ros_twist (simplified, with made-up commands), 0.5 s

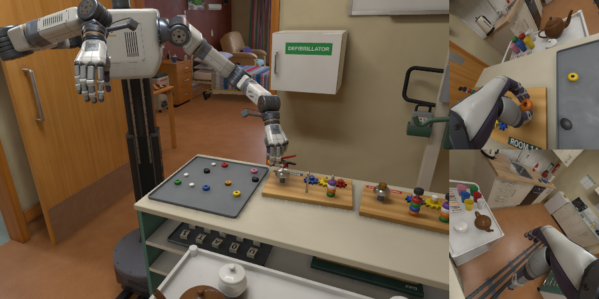R 624 20 447, 0 0 -100, 100 0 0, 96, tips 15 -12 123, 21 106 124, 4 106 125, -13 107 122, -28 104 102. L 428 548 115, 0 -1 -100, -100 -8 0, 22, tips 15 -28 124, 24 -65 125, 7 -65 125, -10 -42 57, -22 -42 52. Base. Camera 1531 250 640, -92 10 -39, 11 99 -2

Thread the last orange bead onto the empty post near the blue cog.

right_twist: {linear: {x: 0.000, y: 0.000, z: 0.000}, angular: {x: 0.00, y: 0.00, z: 0.00}}
right_gripper: {position: 0.096}
right_thumb: {thumb_x: 0.000, thumb_y: 0.000, thumb_z: 0.000}
right_index: {index_x: 0.000, index_y: 0.000, index_z: 0.000}
right_middle: {middle_x: 0.000, middle_y: 0.000, middle_z: 0.000}
right_ring: {ring_x: 0.000, ring_y: 0.000, ring_z: 0.000}
right_little: {little_x: 0.000, little_y: 0.000, little_z: 0.000}
left_twist: {linear: {x: 0.142, y: 0.166, z: 0.070}, angular: {x: 0.00, y: 0.00, z: 0.49}}
left_gripper: {position: 0.007}
left_thumb: {thumb_x: 0.000, thumb_y: -0.003, thumb_z: -0.001}
left_index: {index_x: 0.000, index_y: 0.000, index_z: 0.000}
left_middle: {middle_x: -0.001, middle_y: 0.002, middle_z: 0.000}
left_ring: {ring_x: 0.000, ring_y: 0.000, ring_z: 0.000}
left_little: {little_x: -0.001, little_y: -0.001, little_z: -0.003}
cmd_vel: {linear: {x: 0.000, y: 0.000}, angular: {z: 0.000}}
